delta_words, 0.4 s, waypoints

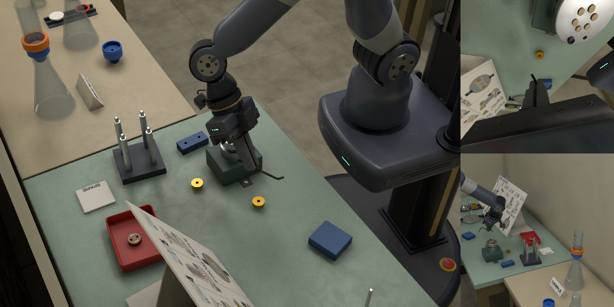R 24 882 832, 35 86 -36, 51 14 85, 3. Base. Camera 1009, -1 72 70, 100 2 0

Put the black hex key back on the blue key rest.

R right 54 down 22 near 65 tipaway 27 cw 6 tipright 12 close 3 B500500500
